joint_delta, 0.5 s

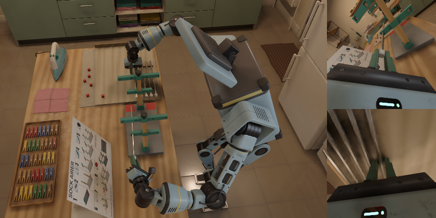R joints 118 64 -115 80 -84 68 -77, 516 -493 21, 0 1 -100, 100 4 0, 21. L joints 54 35 -9 82 -64 81 -126, 553 237 160, 15 -98 -13, -58 2 -82, 17. Torso joints 418. Base. Camera 532 995 1384, -9 -65 -76, -99 12 2

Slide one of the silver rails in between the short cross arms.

R500500500501499500501500 L510442439560442423550483 B500500500
